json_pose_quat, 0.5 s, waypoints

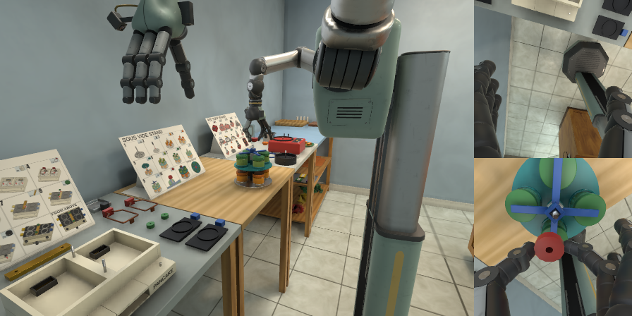R 397 -322 233, 1 1 -100, -68 -73 -1, 30, tips 0 -29 144, 23 78 145, 0 19 146, -23 78 146. L 367 424 461, 0 0 -100, 0 -100 0, 126, tips 0 76 145, 23 -74 147, 0 -74 147, -23 -74 147. Base. Camera 116 821 466, 30 -92 -27, -95 -30 -2
{"right": {"position": [0.397, -0.322, 0.233], "rotation": [0.004, -0.931, 0.364, -0.002], "gripper": 0.030, "thumb": [0.000, -0.029, 0.144], "index": [0.023, 0.078, 0.145], "middle": [0.000, 0.019, 0.146], "ring": [-0.023, 0.078, 0.146]}, "left": {"position": [0.367, 0.424, 0.461], "rotation": [0.001, 1.000, 0.000, -0.001], "gripper": 0.126, "thumb": [0.000, 0.076, 0.145], "index": [0.023, -0.074, 0.147], "middle": [0.000, -0.074, 0.147], "ring": [-0.023, -0.074, 0.147]}, "base": [0.000, 0.000, 0.000]}

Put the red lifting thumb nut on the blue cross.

{"right": {"position": [0.394, -0.343, 0.225], "rotation": [0.003, -0.995, 0.096, -0.005], "gripper": 0.015, "thumb": [0.000, -0.018, 0.142], "middle": [0.000, 0.004, 0.141], "ring": [-0.023, 0.077, 0.146]}, "left": {"position": [0.367, 0.423, 0.461]}}
